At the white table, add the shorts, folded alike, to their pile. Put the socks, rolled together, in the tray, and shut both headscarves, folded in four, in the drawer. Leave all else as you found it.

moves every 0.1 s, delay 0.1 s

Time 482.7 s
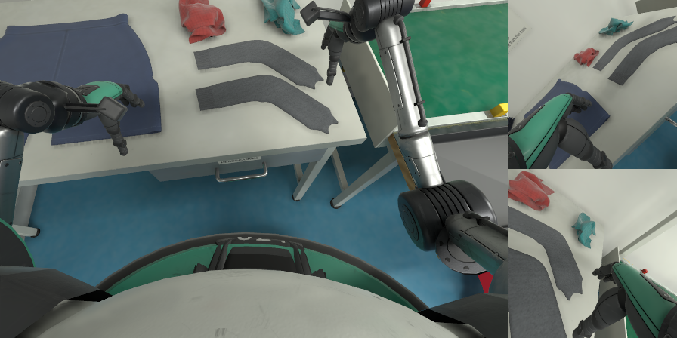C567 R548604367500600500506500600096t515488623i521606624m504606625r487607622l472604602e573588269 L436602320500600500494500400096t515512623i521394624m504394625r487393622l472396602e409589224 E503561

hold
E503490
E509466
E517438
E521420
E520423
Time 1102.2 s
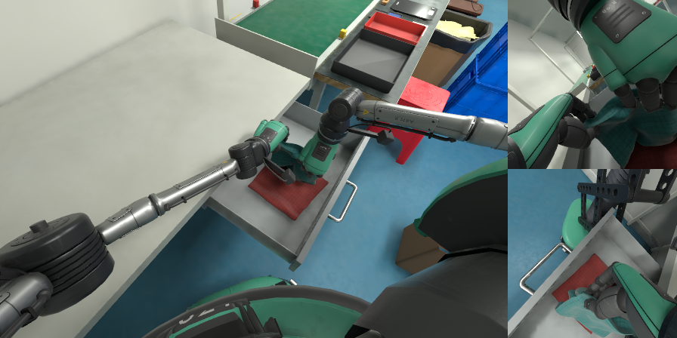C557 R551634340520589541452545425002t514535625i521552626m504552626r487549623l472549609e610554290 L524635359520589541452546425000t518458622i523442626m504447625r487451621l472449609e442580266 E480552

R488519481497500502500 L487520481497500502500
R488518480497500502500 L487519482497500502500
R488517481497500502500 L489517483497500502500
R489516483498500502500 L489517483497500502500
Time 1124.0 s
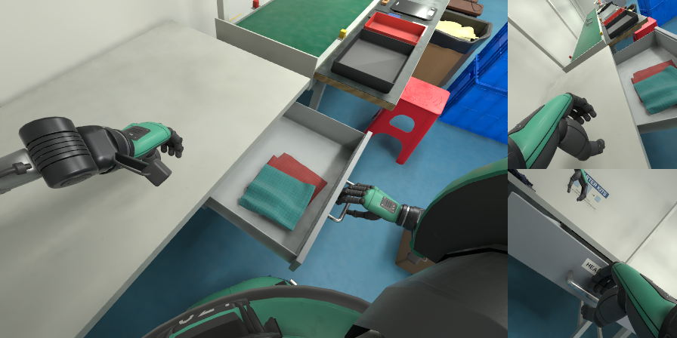C557 R576657321452582532433443546032t515523624i521571626m504570625r488572622l472573609e618551279 L460601319502600508471508405043t515482624i521425625m504424626r488424622l472422609e384551239 E480552

Rt500505500i500494500m500494500r500495500l500495500
Rt500504500i500494500m500494500r500495500l500495500
Rt500504500i500494500m500494500r500495500l500495500
Rt500504500i500494500m500494500r500495500l500495500
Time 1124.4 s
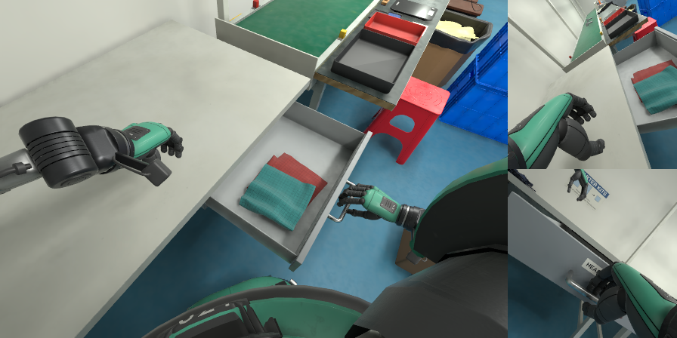C557 R576657321452582532432443546018t515529624i521562626m504562626r488565622l472566609e618551279 L460601319502600508471508405043t515482624i521425625m504424626r488424622l472422609e384551239 E480552

Rt500504500i500493500m500494500r500495500l500495500
Rt500504500i500493500m500494500r500495500l500495500
Rt500504500i500493499m500494499r500495500l500495500
Rt499505500i500495499m500494499r500495500l500495500
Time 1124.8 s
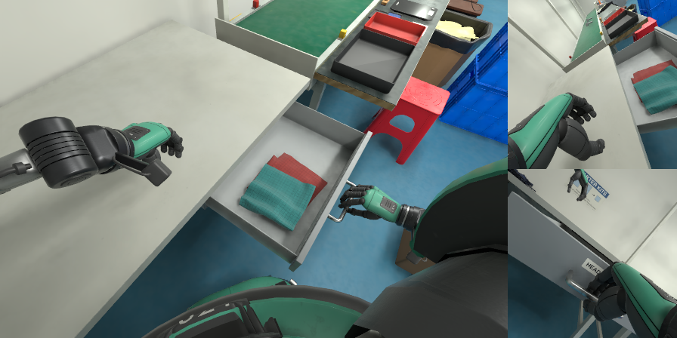C557 R576657321452582532432443546006t516534624i521554626m504555626r488558622l472560609e618551279 L460601319502600508471508405043t515482624i521425625m504424626r488424622l472422609e384551239 E480552

Rt499505500i500498500r500495500l500495500
R500500500t500505498i500496498m500499499r500493500l500493500
Rt502517493i499489495m500497498r500494499l500493500
Rt504528487i498483492m501494496r501495498l501498500
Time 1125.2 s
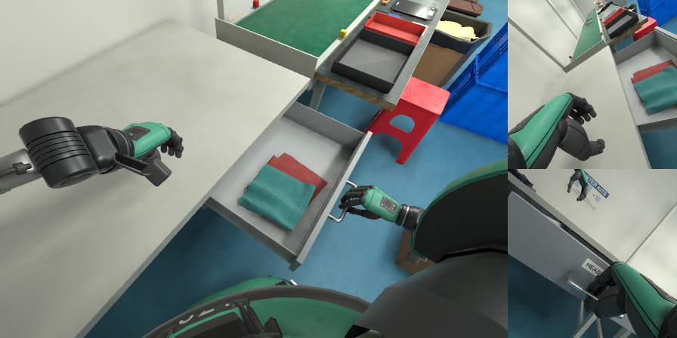C557 R576657321452582532432443546001t515536625i521552626m504552625r487553623l472554610e618551279 L460601319502600508471508405043t515482624i521425625m504424626r488424622l472422609e384551239 E480552

Rt504531485i498484493m501493497r501495497l502497499
Rt504531485l501496499 L500499499
Ri494485493m500496498l500496499
hold
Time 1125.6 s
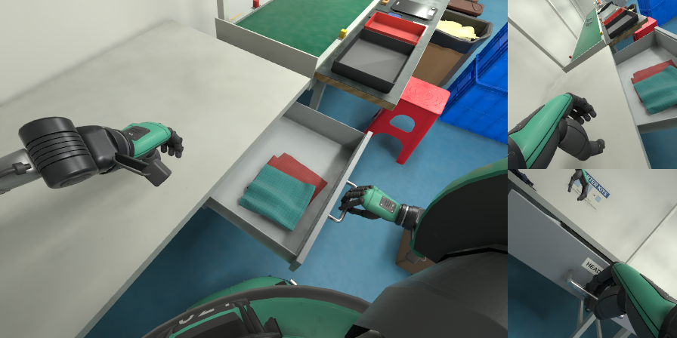C557 R576657321453582532432443546000t516538624i526550625m505548624r488551622l473554610e617552279 L460601318502600508471508405043t515482624i521425625m504424626r488424622l472422609e384551239 E480552

Ri495484492l501495498
R500498500
R497498503
R492498506
R487498509500501501500
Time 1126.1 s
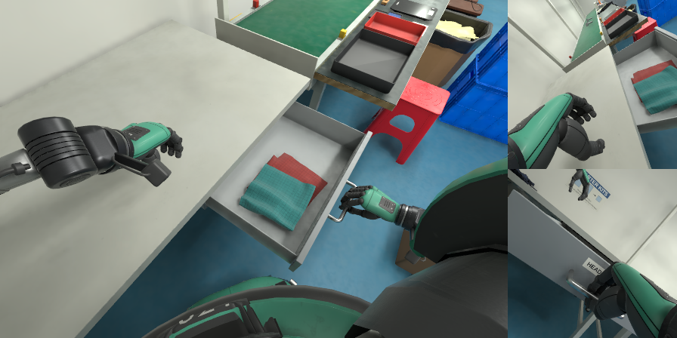C557 R575657322453582532432443546000t515538623i521550625m504548623r488551621l472554610e617552279 L460601318502600508471508405043t515482624i521425625m504424626r488424622l472422609e384551239 E480552

R482497512t505529486i499487494m500497498r500499500l503495498
R479495514i499490495r500499500
R476494516t504530486i500488494l500499500
R476495516
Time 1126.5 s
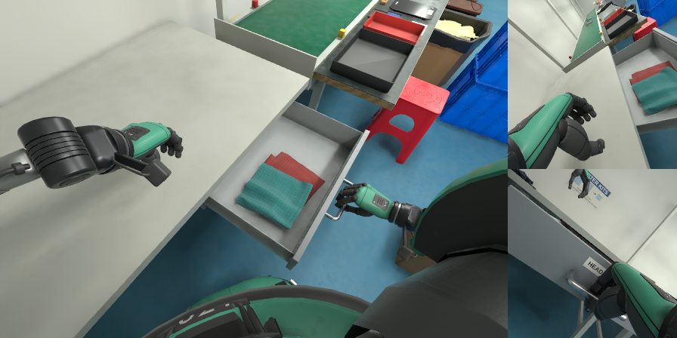C557 R571658324453582532432443546000t515538623i519547624m504546622r488548620l473551609e616553280 L460600318502600508471508405043t515482624i521425625m504424626r488424622l472422609e384551239 E480552

R475494517
R475494517r500499500
R474495518e495502508
R473495518
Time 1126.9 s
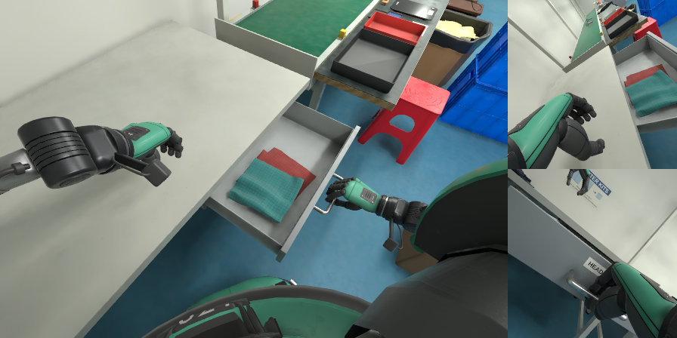C557 R564658329453582532432443546000t514538623i519546623m504546622r488547620l472552609e615554281 L460600318502600508471508405043t515482624i521425625m504424626r488424622l472422609e384551239 E480552

R473494518r500499500
R473494518
R473494518
R472494519r500499500
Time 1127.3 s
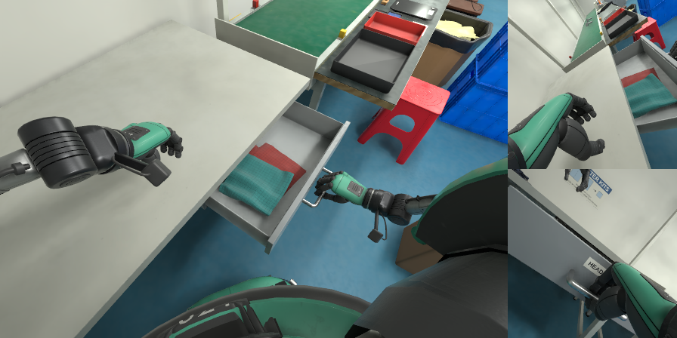C557 R557658334453582532432443546000t514538623i519546623m504546622r488546620l472552609e613556284 L460600318502600508471508405043t515482624i521425625m504424626r488424622l472422609e384551239 E480552

R472495519
R471495519
R472495518m500498499r500499500
R472494518
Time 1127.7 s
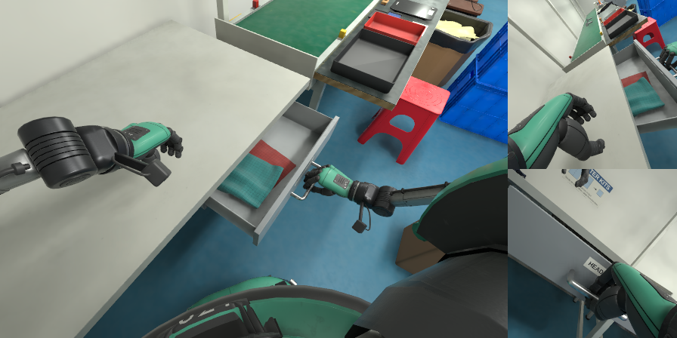C557 R548658340453582532432443546000t514538623i519546623m504546622r488545620l472552609e611559286 L460600318502600508471508405043t515482624i521425625m504424626r488424622l472422609e384551239 E480552

R472494518
R472494518r500499500
R473495518
R473495517i500487494
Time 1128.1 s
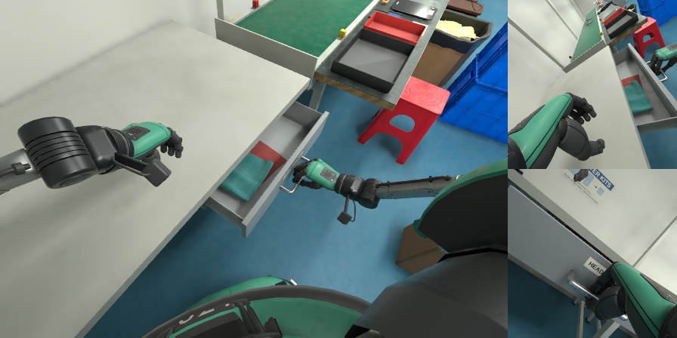C557 R540658346453582532432443547000t513538623i519546623m504546622r488544620l472552609e607562288 L460600318502600508471508405043t515482624i521425625m504424626r488424622l472422609e384551239 E480552

R474494517
R474494516
R474495516
R475495516i498489494l500498499
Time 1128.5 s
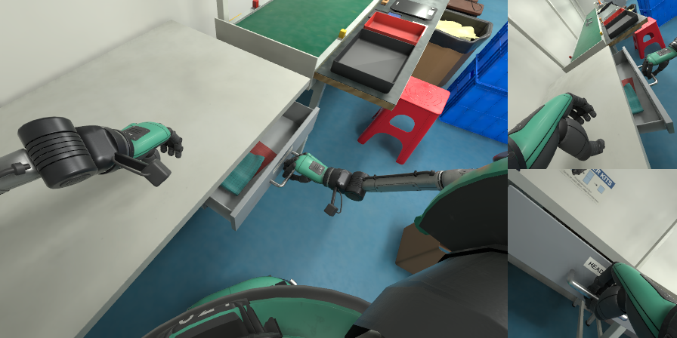C557 R533658351453582532432443547000t514538623i521545623m504546622r488544620l472551609e604564291 L460600318502600508471508405043t515482624i521425625m504424626r488424622l472422609e384551239 E480552

R476494515
R477494514m501497499e489503510
R477495514l501499500
R478495513
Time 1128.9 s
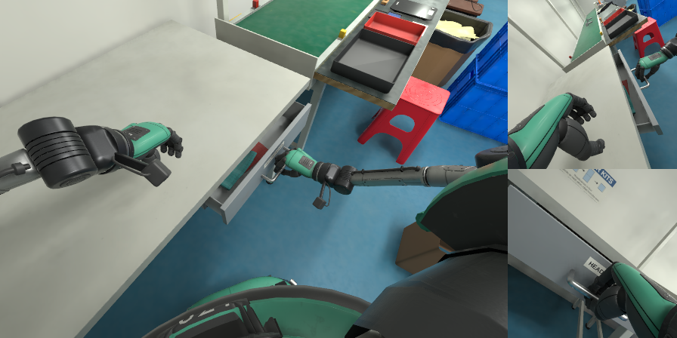C557 R526658355453582532432443547000t513538623i521545623m504546622r488544620l472551609e600567293 L460600318502600508471508405043t515482624i521425625m504424626r488424622l472422609e384551239 E480552

R480494512
R485494508
Rl500498499
L499500500
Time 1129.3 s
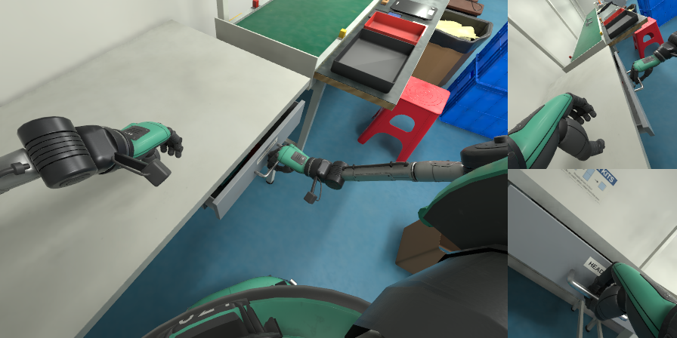C557 R521658359453582532432443547000t514538623i521545623m505546622r488544620l472551609e597568295 L460600318502600508471508405043t515482624i521425625m504424626r488424622l472422609e384551239 E480552

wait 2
R491495504
R489495506
R486494507
R486495508
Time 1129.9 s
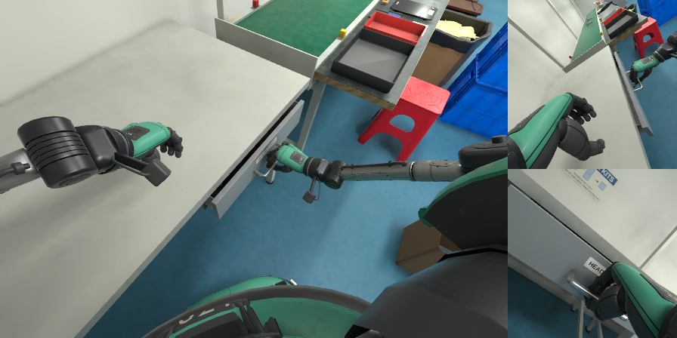C557 R521658359453582532432443546000t514538623i521545623m505546622r488544620l472551609e596568296 L460600318502600508471508405043t515482624i521425625m504424626r488424622l472422609e384551239 E480552

R485495508
R485494508
R485494508
R485494508
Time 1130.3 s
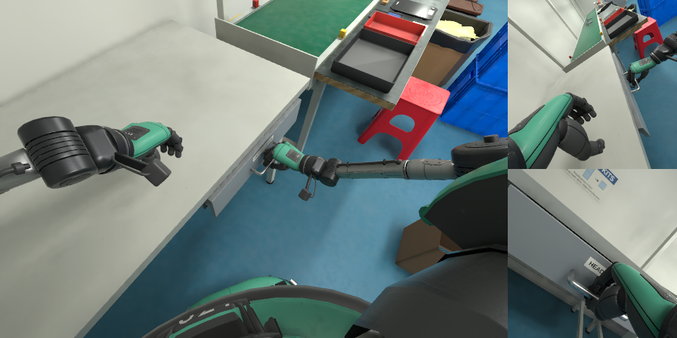C557 R518658361453582532432443547000t513538623i521545623m505546622r488544620l472551609e594569297 L460600318502600508471508405043t515482624i521425625m504424626r488424622l472422609e384551239 E480552

R485494508
R485494508
R486494508
R487494507
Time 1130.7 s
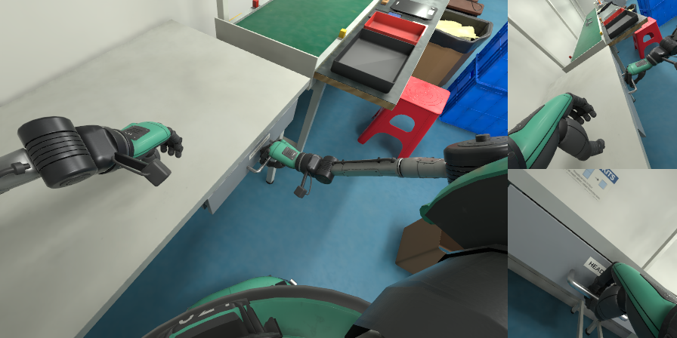C557 R515658363453582532432443547000t513538623i521545623m505546622r488544620l472551609e592570298 L460600318502600508471508405043t515482624i521425625m504424626r488424622l472422609e384551239 E480552

R489495505
hold
hold
hold
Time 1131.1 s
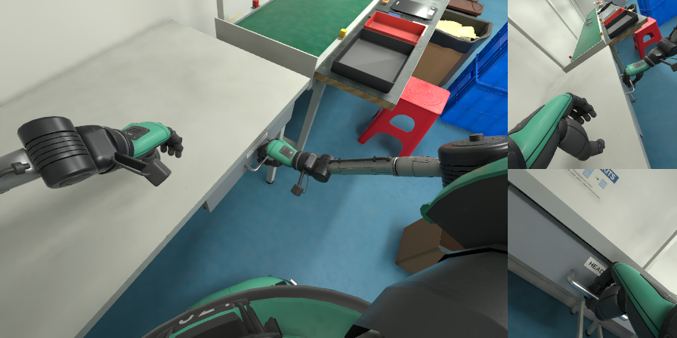C557 R514658364453582532432443547000t513538623i521545623m505546622r488544620l472551609e591571298 L460600318502600508471508405043t515482624i521425625m504424626r488424622l472422609e384551239 E480552

R492494503
R491494504
hold
R490494504
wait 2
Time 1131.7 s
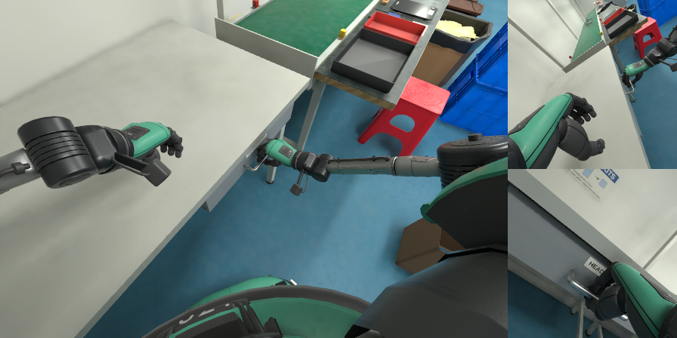C557 R513658365453582532432443547000t513538623i521545623m505546622r488544620l472551609e590571299 L460600318502600508471508405043t515482624i521425625m504424626r488424622l472422609e384551239 E480552

hold
R491494504
hold
R490494504l501499500
R489494505
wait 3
R493495503t505526489i499492496m500500499r500502500l500501500
R495496501t503511496i500505500m500510502r500507500l498508501
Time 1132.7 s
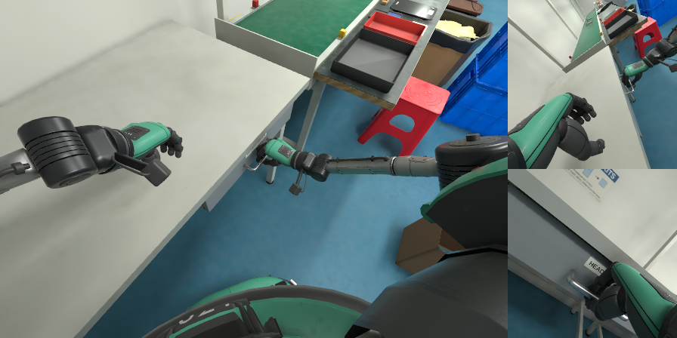C557 R512658365453582532432443547000t514538623i521545623m505546622r488544620l473550609e590571299 L460600318502600508471508405043t515482624i521425625m504424626r488424622l472422609e384551239 E480552

R498497500t502492500i501516502m499516502r499525503l499519501
R499497499t501484502i500522502m499519503r499525502
R501498498t501483501m499513501r500518501l501510499
R502498498t500489501i500511500m499513502l501506499
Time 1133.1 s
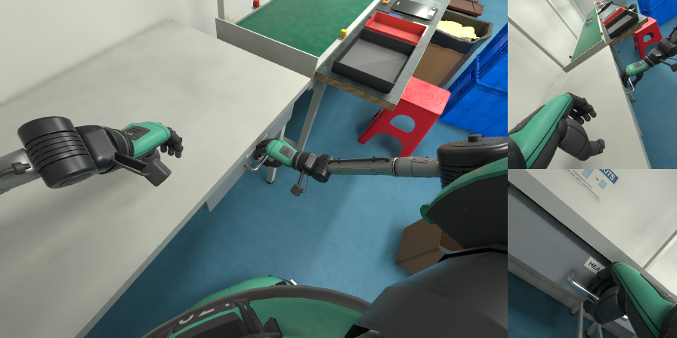C557 R514658364453582533433443547017t515528624i521563625m504558623r487564622l472568610e591571298 L460601318502600508471508405043t515482624i521425625m504424626r488424622l472422609e384551239 E480552

R501497498500499500500t500497500m499515502r500506500l501505499
R501498498t500501500i500502500m499515502r500505500l500504500
R500497499m500514502r500501500
R499497499m500512502
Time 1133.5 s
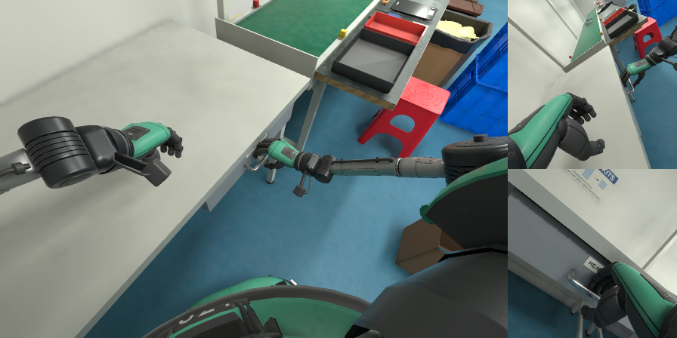C557 R515658363453582532432443546032t515523624i521570625m504569624r488572622l473573609e592571298 L460601318502600508471508405043t515482624i521425625m504424626r488424622l472422609e384551239 E480552

R498496500
R498496500
hold
hold
